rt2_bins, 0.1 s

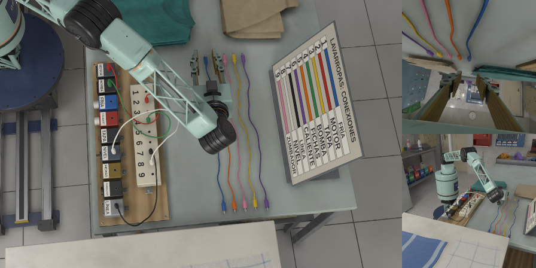R 817 -396 75, 2 94 -34, -100 2 0, 48. Base. Camera 644 -1233 1686, 7 33 -94, 99 -11 4

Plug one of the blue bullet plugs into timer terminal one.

0 128 128 128 129 128 128 184 128 128 128
